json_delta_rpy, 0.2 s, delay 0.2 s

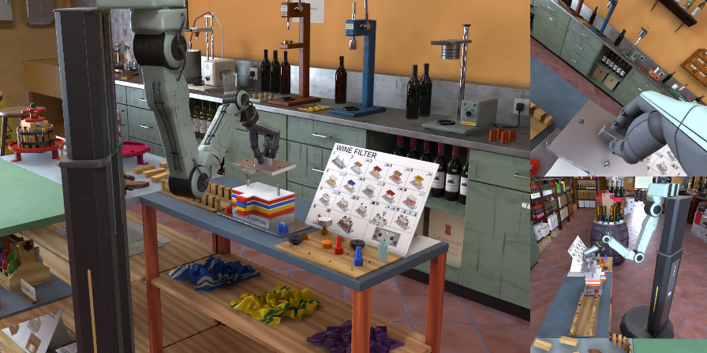R 352 453 210, 6 6 -100, 72 68 8, 8, tips 19 42 148, 31 69 150, 9 70 150, -13 51 67. Base. Camera 353 -1784 763, 0 96 -27, 100 0 -1

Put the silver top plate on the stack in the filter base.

{"arm": {"position": {"x": -1.9, "y": -6.2, "z": -10.2}, "grip": 0.00}}
